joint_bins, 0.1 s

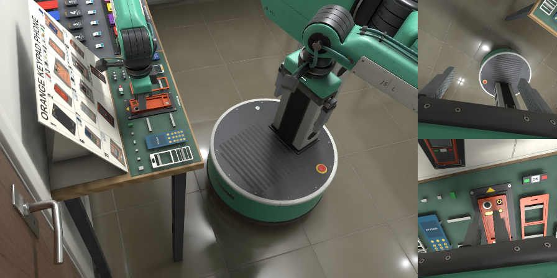R joints 86 31 -98 99 -95 79 -90, 580 -102 38, 1 2 -100, -36 -93 -2, 19. L joints 105 65 -84 133 109 -100 70, 398 269 252, 0 0 -100, 0 -100 0, 110. Torso joints 581. Base. Camera 928 568 893, -40 -43 -81, -79 61 7

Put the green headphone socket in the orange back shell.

128 122 129 118 129 129 124 38 128 128 128 128 128 128 128 255 128 128 128 128
